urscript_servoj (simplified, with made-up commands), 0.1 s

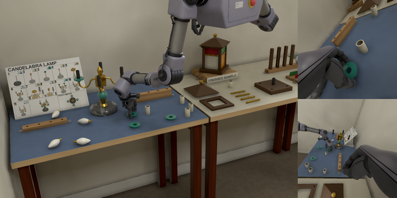R joints 4 47 129 83 -83 -6, 395 -256 376, -21 25 -94, 66 75 5, 0, tips 15 41 124, 21 52 125, 5 49 125, -12 41 60, -27 39 55. L joints 3 8 76 41 -59 -66, 429 244 15, 0 1 -100, -62 78 0, 54, tips 15 -13 125, 24 -83 126, 5 -80 125, -11 -40 66, -27 -38 59. Torso joints 710. Base. Camera -943 1234 831, 71 -58 -40, -65 -76 -5
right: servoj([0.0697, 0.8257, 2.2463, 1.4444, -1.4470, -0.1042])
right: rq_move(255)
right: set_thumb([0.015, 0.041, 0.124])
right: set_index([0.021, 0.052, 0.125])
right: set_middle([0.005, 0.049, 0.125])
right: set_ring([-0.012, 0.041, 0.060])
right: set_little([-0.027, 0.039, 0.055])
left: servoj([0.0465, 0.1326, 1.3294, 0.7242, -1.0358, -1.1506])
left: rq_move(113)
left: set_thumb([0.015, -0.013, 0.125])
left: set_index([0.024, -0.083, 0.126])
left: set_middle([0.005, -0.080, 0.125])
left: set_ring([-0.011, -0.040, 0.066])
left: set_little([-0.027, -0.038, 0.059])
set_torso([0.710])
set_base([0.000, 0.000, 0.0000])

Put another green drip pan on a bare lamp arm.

right: set_thumb([0.016, 0.045, 0.123])
right: set_index([0.021, 0.049, 0.124])
right: set_middle([0.005, 0.049, 0.124])
right: set_ring([-0.011, 0.041, 0.060])
left: servoj([0.0466, 0.1316, 1.3270, 0.7206, -1.0358, -1.1502])
left: rq_move(155)
left: set_thumb([0.015, -0.016, 0.124])
left: set_index([0.024, -0.083, 0.125])
left: set_middle([0.005, -0.078, 0.125])
set_base([0.000, 0.000, -0.0001])
